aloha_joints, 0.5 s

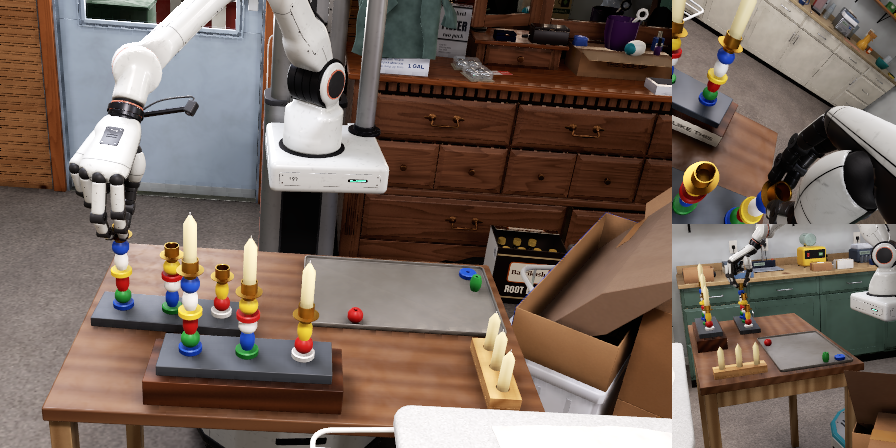R joints 42 27 92 24 33 -57, 628 -407 197, 2 -1 -100, 95 -30 2, 20, tips 19 46 176, 34 84 178, 9 90 179, -14 61 79, -31 60 72. Torso joints 536. Camera 1935 -219 874, -88 14 -45, 12 99 8
[0.733, 0.480, 1.601, 0.413, 0.583, -0.997, 0.14, 0.019, 0.046, 0.176, 0.034, 0.084, 0.178, 0.009, 0.090, 0.179, -0.014, 0.061, 0.079, -0.031, 0.060, 0.072, 0.536]

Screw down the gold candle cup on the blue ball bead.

[0.732, 0.477, 1.596, 0.390, 0.587, -0.967, 0.24, 0.020, 0.038, 0.177, 0.034, 0.094, 0.178, 0.009, 0.097, 0.179, -0.014, 0.060, 0.081, -0.031, 0.059, 0.074, 0.536]
